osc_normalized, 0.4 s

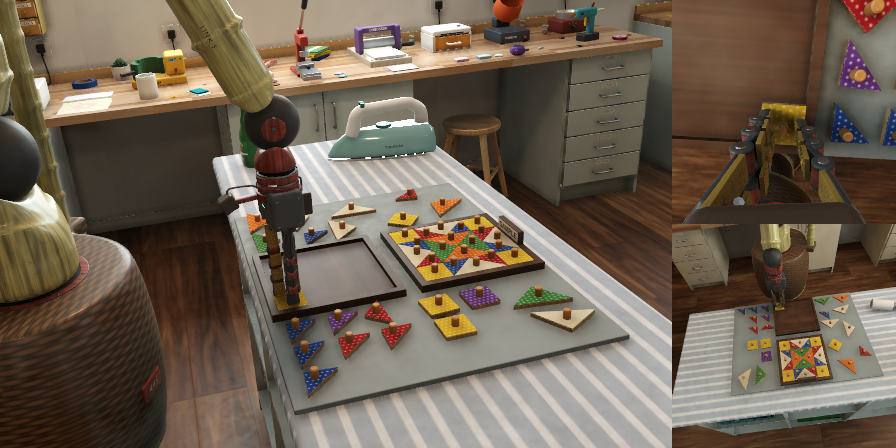R 405 129 47, -1 0 -100, 51 -86 0, 23. Base. Camera 684 -797 597, -19 89 -42, 98 17 -7

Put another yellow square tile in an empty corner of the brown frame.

[0.007, 0.001, 0.077, 0.000, 0.000, 0.000, 0.66, 0.000, 0.000, 0.000]
